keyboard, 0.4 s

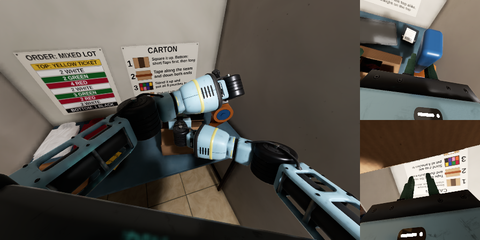R -9 436 538, -7 24 97, -100 0 -7, 30. L 187 318 538, 6 63 78, 98 -20 8, 22. Base. Head 9 41. Camera 650, 0 66 75, 100 0 0

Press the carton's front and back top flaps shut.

R> f1 w1 L> d2 r1 s2 j1 x22
